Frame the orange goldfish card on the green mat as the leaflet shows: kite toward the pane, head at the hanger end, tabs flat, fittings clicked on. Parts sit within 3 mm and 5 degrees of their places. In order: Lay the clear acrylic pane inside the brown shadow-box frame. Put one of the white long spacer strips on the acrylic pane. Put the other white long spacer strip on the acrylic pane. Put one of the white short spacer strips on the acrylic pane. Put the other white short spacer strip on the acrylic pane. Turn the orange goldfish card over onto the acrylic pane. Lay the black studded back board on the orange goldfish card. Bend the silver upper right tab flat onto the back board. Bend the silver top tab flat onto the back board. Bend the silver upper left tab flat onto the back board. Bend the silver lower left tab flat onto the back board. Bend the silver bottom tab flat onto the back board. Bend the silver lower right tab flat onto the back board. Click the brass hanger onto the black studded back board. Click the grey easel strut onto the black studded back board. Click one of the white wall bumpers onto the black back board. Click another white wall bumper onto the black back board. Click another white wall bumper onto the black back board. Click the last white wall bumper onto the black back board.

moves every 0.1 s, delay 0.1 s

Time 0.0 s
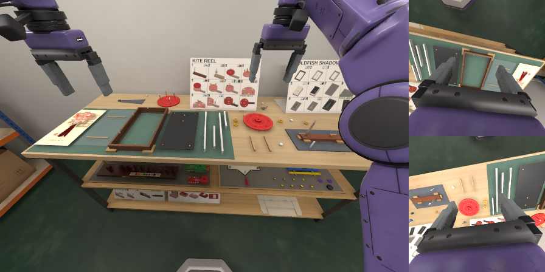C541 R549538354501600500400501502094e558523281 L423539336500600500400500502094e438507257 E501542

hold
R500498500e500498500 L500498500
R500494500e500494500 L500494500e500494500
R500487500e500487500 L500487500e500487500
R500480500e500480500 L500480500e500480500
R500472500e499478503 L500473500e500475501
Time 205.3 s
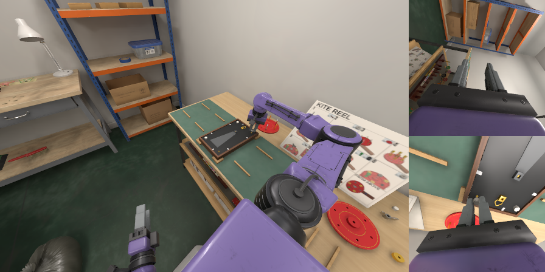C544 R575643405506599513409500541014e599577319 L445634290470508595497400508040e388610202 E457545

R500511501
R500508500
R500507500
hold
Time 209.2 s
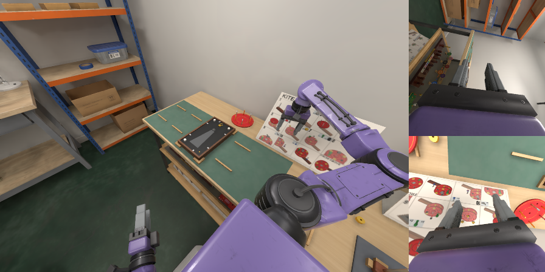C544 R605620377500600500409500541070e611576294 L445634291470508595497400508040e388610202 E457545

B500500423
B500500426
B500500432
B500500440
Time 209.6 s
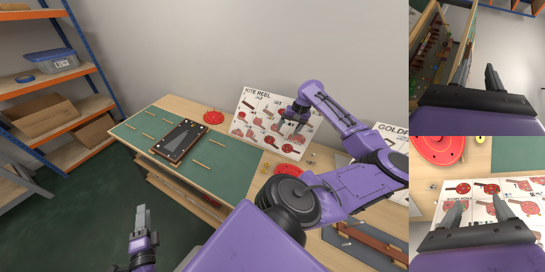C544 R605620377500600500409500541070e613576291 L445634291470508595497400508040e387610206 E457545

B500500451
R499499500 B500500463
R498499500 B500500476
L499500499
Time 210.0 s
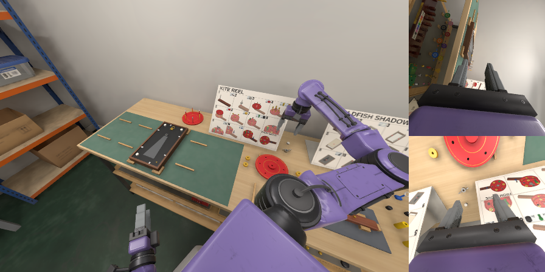C544 R605620377499600500409499541070e611576294 L445634291470508595497400508040e388610202 E457545

R497500501
hold
hold
hold
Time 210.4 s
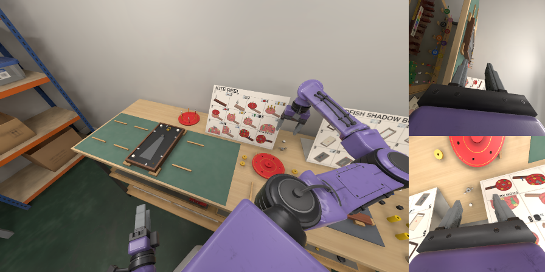C544 R604620377500600500409500541070e611576294 L445634291470508595497400508040e388610202 E457545

hold
R514504499502500500485
R528509499504501501500
R543519502506501501500
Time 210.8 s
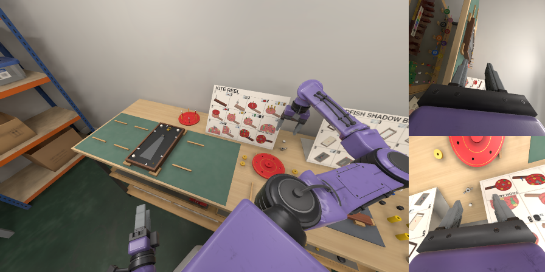C544 R605620377500600500409499541056e611576294 L445634290470508595497400508040e388610202 E457545

R548528509507501502500
R540536520507501502500
R527539530506501501500
R516537533505501500500
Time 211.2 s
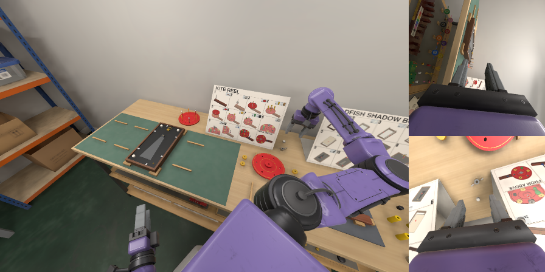C544 R619628380497600507409494542055e611581293 L445634291470508595497400508040e388610202 E457545

R510531530e490509525
R506520520e492508517
R503509510502500499500e496506507
R500502503e500501501
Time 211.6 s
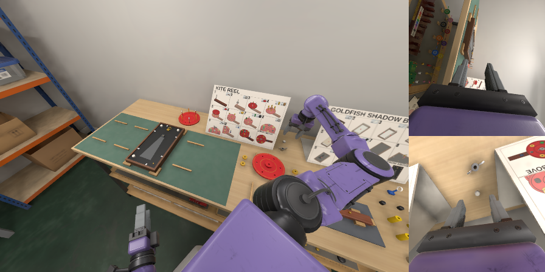C545 R624639389497599511410492542055e608584301 L445634290470508595497400508040e388610202 E457545

Re501500499
hold
hold
hold
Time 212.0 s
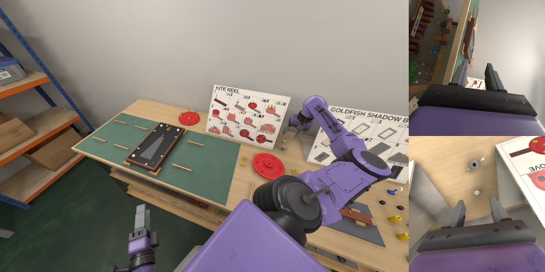C544 R624640390497599512410492542055e608585301 L445634291470508595497400508040e388610202 E457545

hold
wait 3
R500511501500500500474
R499522502
R499531503
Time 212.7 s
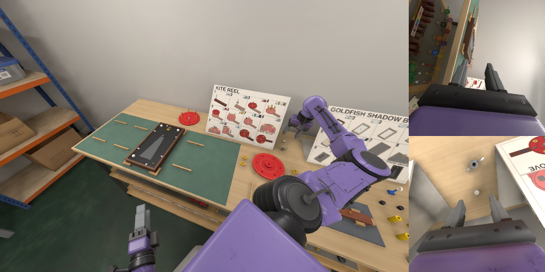C544 R624640390497599512410492542044e608585301 L445634291470508595497400508040e388610202 E457545

R499532504
R499529503
R499523503
R499514501
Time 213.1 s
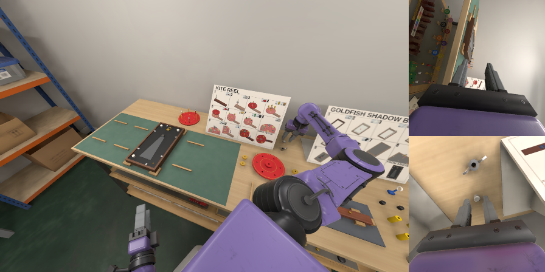C545 R624651391497599512410492542029e607586303 L445634290470508595497400508040e388610202 E457545

hold
R500502500
hold
hold
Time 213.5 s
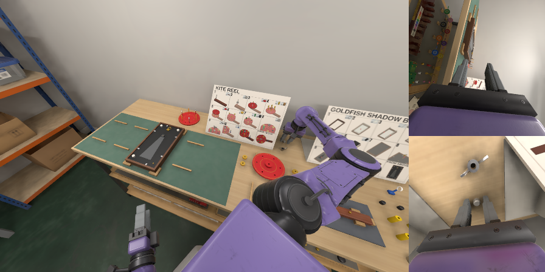C544 R623655392497599512410492542029e607587304 L445634291470508595497400508040e388610202 E457545

hold
R500499500500500501471
hold
hold
hold
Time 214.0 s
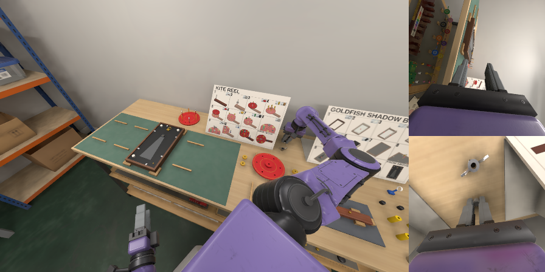C544 R624655392496599512410492542014e607587304 L445634291470508595497400508040e388610202 E457545

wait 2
R500487497
R500474493
R500461489e507496485
R499456483e508497479
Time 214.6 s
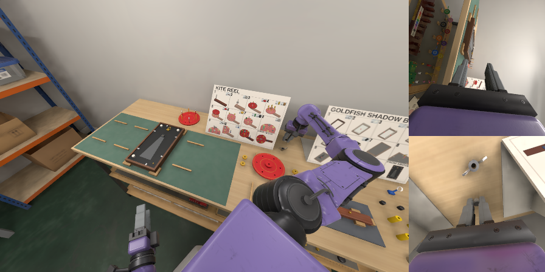C545 R624650390496599512410492542014e607586303 L445634290470508595497400508040e388610202 E457545

R495457473
R489462461
R482470448
R474477442499499500500e510495442
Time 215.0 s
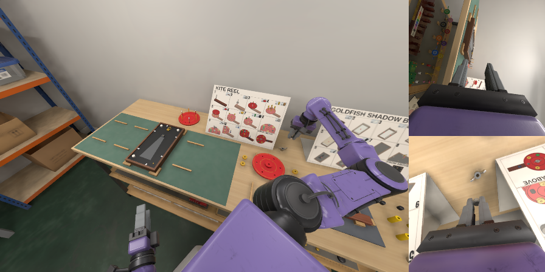C545 R621636381497599513410492542014e611585293 L445634290470508595497400508040e388610202 E457545

R459483447499496500500e506496448
R444488461499492500500e502497465
R429493483499488500500e501495490
R420497502499485500500e500493515
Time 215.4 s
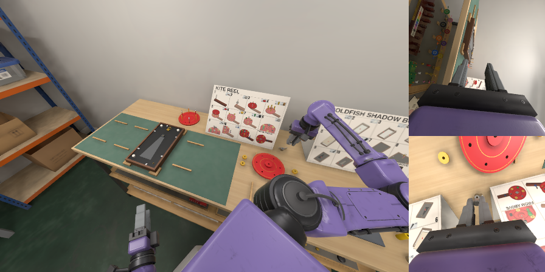C544 R607630366497599513408492538014e613584276 L445634291470508595497400508040e388610203 E457545

R416500514499483499500e499493533
R414501520499482499500e496493546
R414501520500482499500e492494552
R413501519500482500500
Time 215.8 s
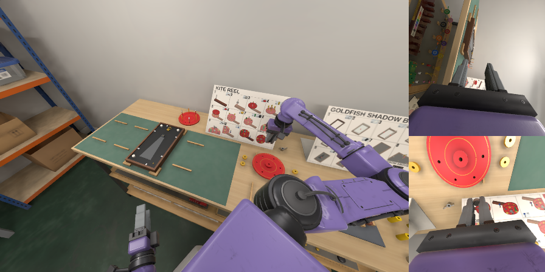C544 R583629369496599512403494522014e613581283 L445634291470508595497400508040e388610202 E457545

R413500516500482500500
R412500512500482500500
R412501508500482499500
R412502503501482499500
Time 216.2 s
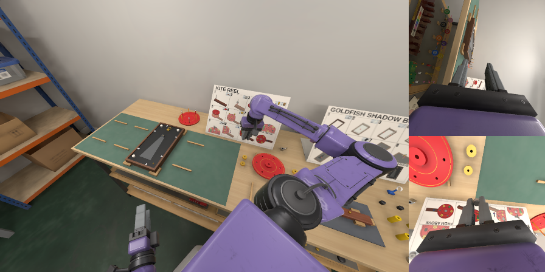C544 R550630375495599510400495498014e608579303 L445634290470508595497400508040e388610202 E457545

R412502497501482499500
R412502493501482500500
R412502490500482500500
R412502488500482500500
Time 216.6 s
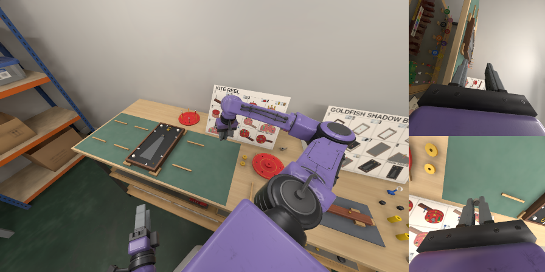C544 R520631375495599510403497477014e596577322 L445634291470508595497400508040e388610202 E457545

R413503487500482500500
R413503486500482499500
R415504484501483500500
R417505481501484500500e431498528
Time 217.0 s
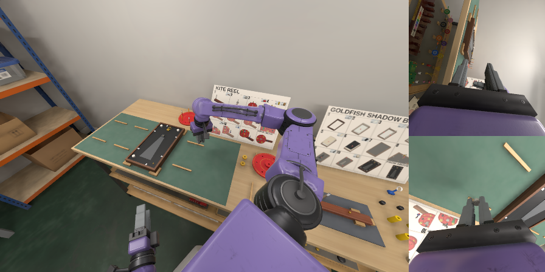C544 R495632371494600508408498460014e577574338 L445634290470508595497400508040e388610202 E457545

R423506477501486500500e435499520
R427507475500487500500e435502515
R431507473500488500500e437503509
R433508470500488500500e438504505
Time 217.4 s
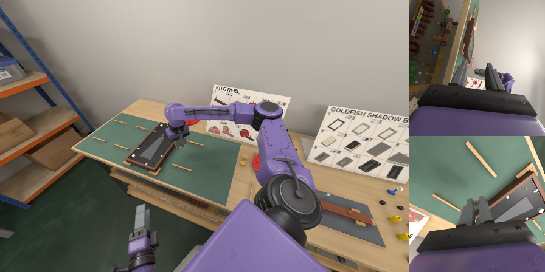C545 R465634363494600507418499443014e554574346 L445634291470508595497400508040e388610202 E457545

R434509469501488500500
R436509469501489500500
R444508473501490501500
R455506478500492501500e458505492
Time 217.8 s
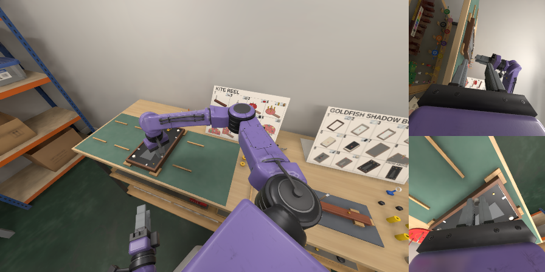C544 R443638353494600506426500433014e532575347 L445635291470508595497400508040e388611202 E457545

R472503487500495501500e474505494
R487501494
hold
R500500500
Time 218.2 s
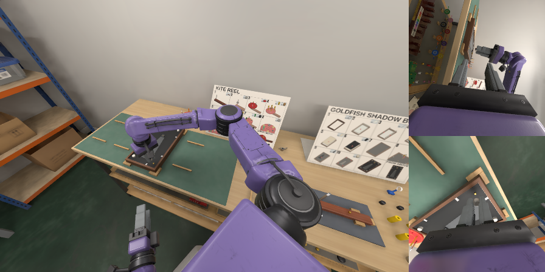C544 R434638348493600506430500429014e521576345 L445634291470508595497400508040e388610202 E457545

hold
hold
hold
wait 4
R501508500
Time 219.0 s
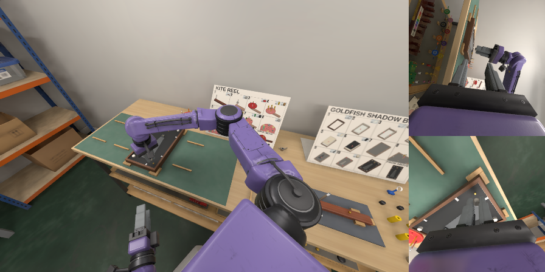C544 R434638348493600506430500429014e521576345 L445634291470508595497400508040e388610202 E457545

R502515501
R503521501
R502520501
R502515501
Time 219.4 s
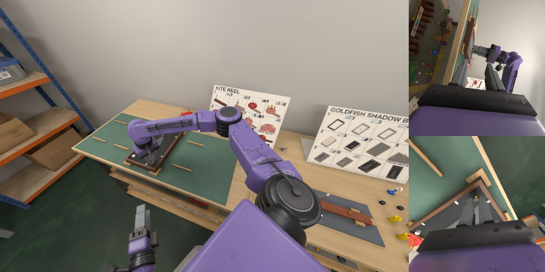C544 R434643348493600506430500428014e521577345 L445634291470508595497400508040e388610202 E457545

R501511500
R501508500e501506500
R500507500e500508499
R500505500e500505500
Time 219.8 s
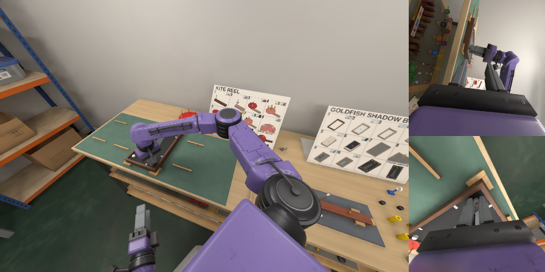C544 R435647348493600506430499428014e522579345 L445634291470508595497400508040e388610202 E457545

hold
hold
hold
hold
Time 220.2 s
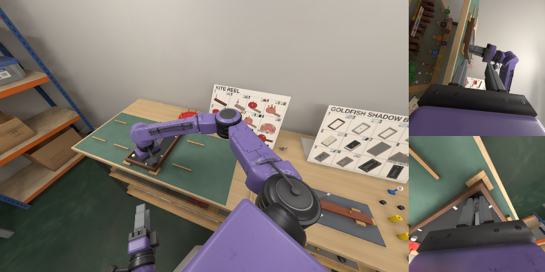C544 R434647349493600506430499429014e522579345 L445633291470508595497400508040e388610202 E457545

hold
R500501500
R500500500501500499515
R500500500501500499509
R500500500
R500500501500500500500
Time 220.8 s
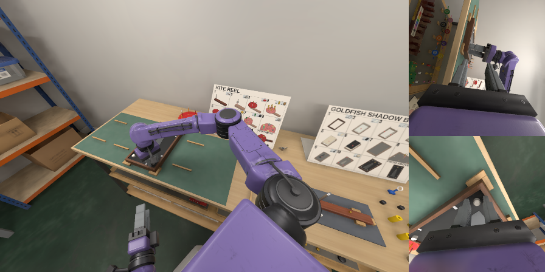C544 R434647348493600507430500429025e521579345 L445633291470508595497400508040e388610202 E457545

R500498500
R500488500
R502477501
R511466506e512485505
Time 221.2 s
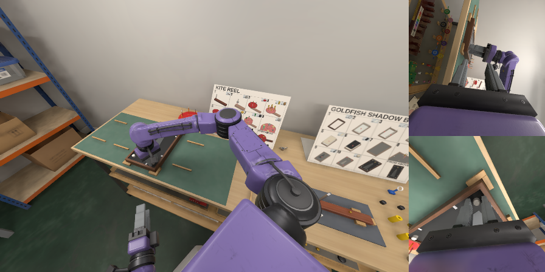C545 R435646348493600506430500429023e522579345 L445633290470508595497400508040e388610202 E457545

R523463513499500499540e523484505
R539468522498500498540e538487507
R552476529498500498540e546492507
R560482534498500497511e552496505
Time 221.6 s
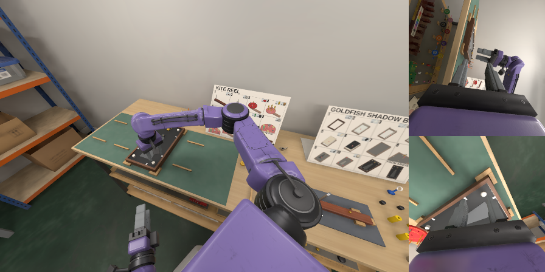C544 R441635352494600506430500428059e528574346 L445634291470508595497400508040e388610202 E457545

R563485535498500497500
R564486535497500497500
R564486535497500497500
R564485536e547498493
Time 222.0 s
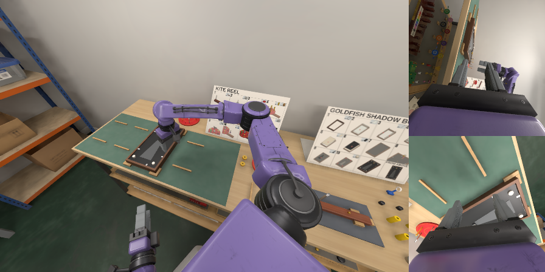C544 R461630363496600504430500428070e546573347 L445635291470508595497400508040e388610202 E457545

R561486534498500497500e543501491
R552488529498500498500
R540491522498500498500
R524495513
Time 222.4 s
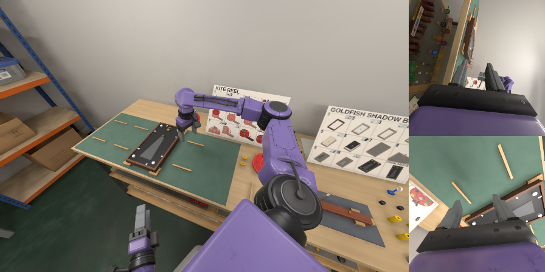C544 R481624375498600501430500429070e561572345 L445634290470508595497400508040e388610202 E457545

hold
R503500502500500499500
hold
R500500500
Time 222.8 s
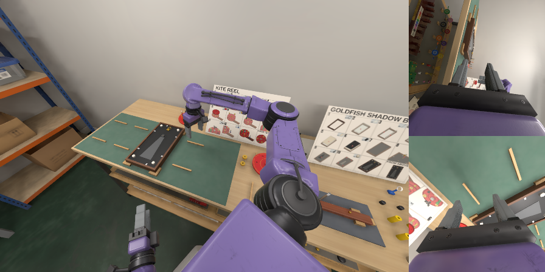C544 R488623378499600500430499428070e565572344 L445634291470508595497400508040e388610202 E457545

hold
hold
hold
hold
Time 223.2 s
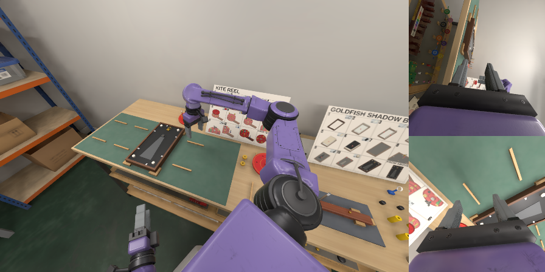C544 R488623378500600500430500428070e564572344 L445634291470508595497400508040e388610202 E457545

hold
hold
hold
hold
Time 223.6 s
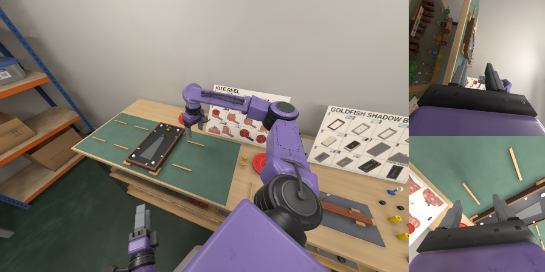C544 R488623378500600500430500428070e564572344 L445634291470508595497400508040e388610202 E457545

done
